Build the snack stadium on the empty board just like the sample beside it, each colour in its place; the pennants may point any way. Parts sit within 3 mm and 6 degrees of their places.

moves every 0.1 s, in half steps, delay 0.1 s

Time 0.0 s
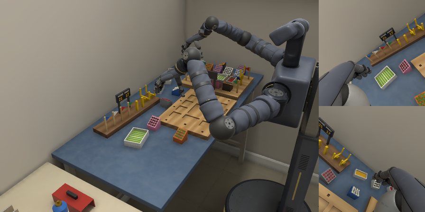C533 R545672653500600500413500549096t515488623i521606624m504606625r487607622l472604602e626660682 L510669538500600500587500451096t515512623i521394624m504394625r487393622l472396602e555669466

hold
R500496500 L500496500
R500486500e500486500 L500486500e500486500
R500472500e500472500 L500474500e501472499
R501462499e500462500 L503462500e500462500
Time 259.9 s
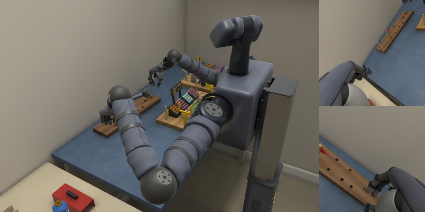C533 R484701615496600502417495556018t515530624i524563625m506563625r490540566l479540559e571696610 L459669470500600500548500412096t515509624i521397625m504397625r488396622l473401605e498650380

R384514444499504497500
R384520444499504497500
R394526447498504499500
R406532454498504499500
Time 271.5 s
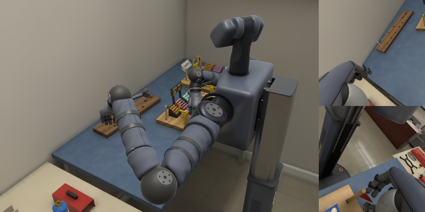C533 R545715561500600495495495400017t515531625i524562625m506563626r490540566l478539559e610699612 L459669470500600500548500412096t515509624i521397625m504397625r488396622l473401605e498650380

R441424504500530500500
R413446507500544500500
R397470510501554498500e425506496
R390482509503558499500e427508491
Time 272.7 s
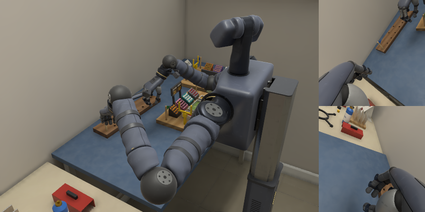C533 R482700567499600498407498464018t515530625i524563625m506563626r490540566l478539559e561697605 L459669470500600500548500412096t515509624i521397625m504397625r488396622l473401605e498650380

R388510511502560501500
R388512511503560499500
R388516511503560499500
R388520509502560501500
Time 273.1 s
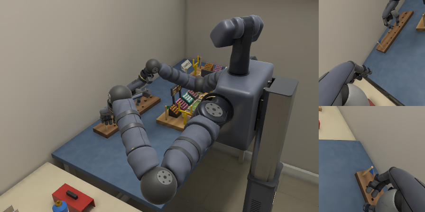C533 R454702569500600499401500514018t515530625i524563625m506563626r490540566l478539559e544692594 L459669470500600500548500412096t515509624i521397625m504397625r488396622l473401605e498650380

R390524509502558501500
R399528508503554499500e430450434
R413534507503548499500e439436446
R436538507502536501500e455446458
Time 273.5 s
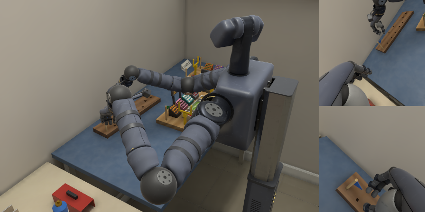C533 R434707570501600499413501549018t515530625i524563625m506563626r490540566l478539559e528681580 L459669470500600500548500412096t515509624i521397625m504397625r488396622l473401605e498650380

R459538509502522501500e473466469
R481528506502512501500e488486481
Re498498495
hold
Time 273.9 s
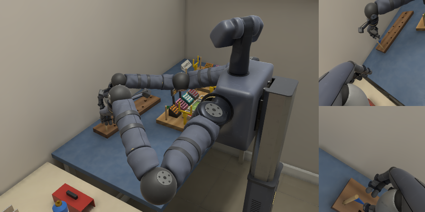C533 R426713572500600500421501561018t515530625i524563625m506563626r490540566l478539559e524676575 L459669470500600500548500412096t515509624i521397625m504397625r488396622l473401605e498650380

hold
R502514501500498500500e505500508
R504530501499496502500e507504515
R503536503e507504515
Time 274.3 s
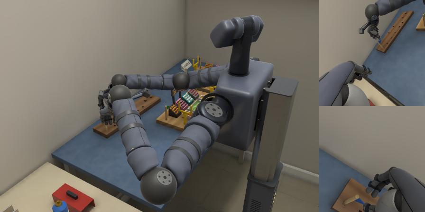C533 R427715572500600500420500561018t515530625i524563625m506563626r490540566l478539559e525676577 L459669470500600500548500412096t515509624i521397625m504397625r488396622l473401605e498650380

R502534501500498500500e503500510
R500526500e501498504
R500518500e501498503
hold
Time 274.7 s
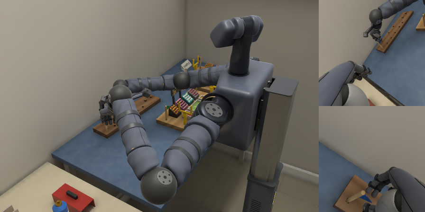C533 R427722572500600500420500559018t515530625i524563625m506563626r490540566l478539559e526676578 L459669470500600500548500412096t515509624i521397625m504397625r488396622l473401605e498650380

hold
hold
Rt500506500i500496500m500494500
R500500500
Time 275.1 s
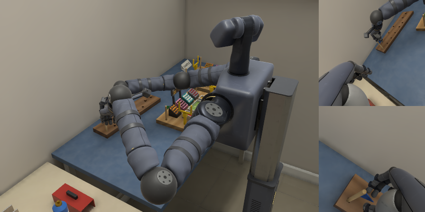C533 R427722572500600500420500559014t515533625i524562625m506560626r490540566l478539559e526676578 L459669470500600500548500412096t515509624i521397625m504397625r488396622l473401605e498650380

Ri500495500
Rt500505500i500495500m500494500
Rt500505500i500495500m500494500
Rt500505500i500495500m500494500
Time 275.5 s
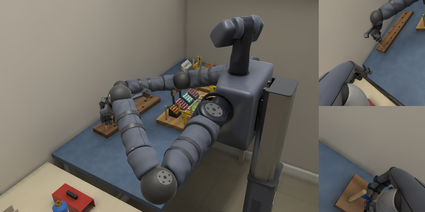C533 R427722572500600500420500559002t515538625i524557625m506554626r490540566l478539559e526676578 L459669470500600500548500412096t515509624i521397625m504397625r488396622l473401605e498650380

Rt500505500i500495500
Rt500503499i500498500m500498499
Rt501511496i499497498m500495497r500500499l501500499
Rt502519492i498494496m500492494r500500497l501500497
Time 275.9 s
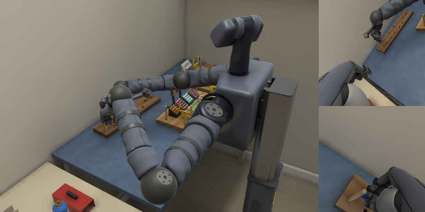C533 R427722572500600500420500559000t515539625i524554626m506552626r490540566l479539559e526676578 L459669470500600500548500412096t515509624i521397625m504397625r488396622l473401605e498650380

Rt503523490i497491496m499489494
Rr500500497
Rt502520491i498490496r500500497l500500498
Rl500500498
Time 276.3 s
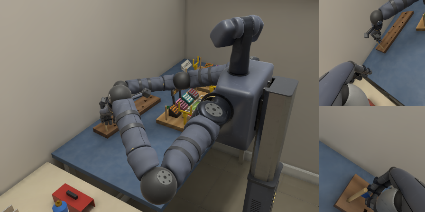C533 R427722572500600500420500559000t515542624i523555625m505552625r490540562l479539556e526676578 L459669470500600500548500412096t515509624i521397625m504397625r488396622l473401605e498650380

Rm500489494r500500497l501501498
Rr500500497l501501498
hold
Rr500501498l500500498
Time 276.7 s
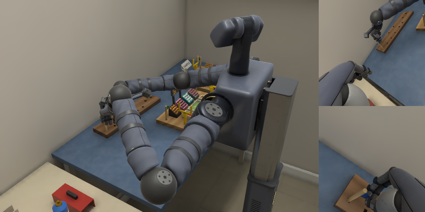C533 R427722572500600500420500559000t515541624i524554625m507552625r491540558l479540552e526676578 L459669470500600500548500412096t515509624i521397625m504397625r488396622l473401605e498650380

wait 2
Rr499501499l500501499e501514490
Re502524484
Re502524482
Rr500501499l500501499
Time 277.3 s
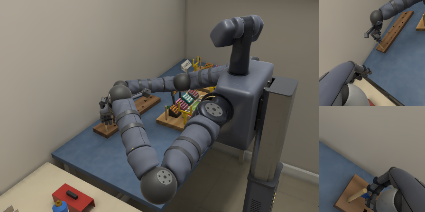C533 R427722572500600500420500559000t515541624i524554625m507552625r490541557l479541552e526680575 L459669470500600500548500412096t515509624i521397625m504397625r488396622l473401605e498650380

hold
hold
R500476500
R502450501e496472518
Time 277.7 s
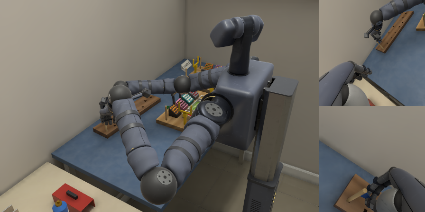C533 R427722572500600500420500559000t515541624i524554625m507552625r490542556l478542551e526680575 L459669470500600500548500412096t515509624i521397625m504397625r488396622l473401605e498650380

R506432506e495456532
R516424514e502448547
R536416530e519454566
R558414546e534468578
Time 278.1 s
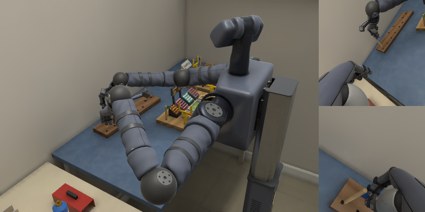C533 R429707574499600500420499559000t515541624i524553625m507552625r490542556l478542551e527670586 L459669470500600500548500412096t515509624i521397625m504397625r488396622l473401605e498650380

R575422557500498500500i498492497r500501499
R586434563
R595448568
R599456567500498500500
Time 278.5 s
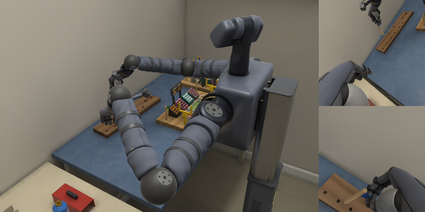C533 R446691586499600501419498559000t515541624i524554625m507552625r490543556l478542551e540668604 L459669470500600500548500412096t515509624i521397625m504397625r488396622l473401605e498650380

R602464566e586500573
R607472564e593500567
R609478563500498500500e599500561
R612482561
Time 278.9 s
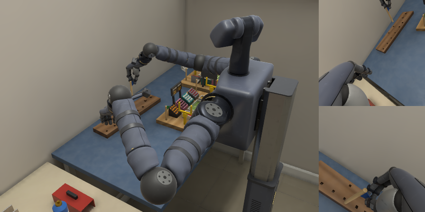C533 R469683600498600501419498558000t515541624i524554625m507552625r490543555l478542551e560668619 L459669470500600500548500412096t515509624i521397625m504397625r488396622l473401605e498650380

R612484560
R614488556500498500500
R615494552
R618496551
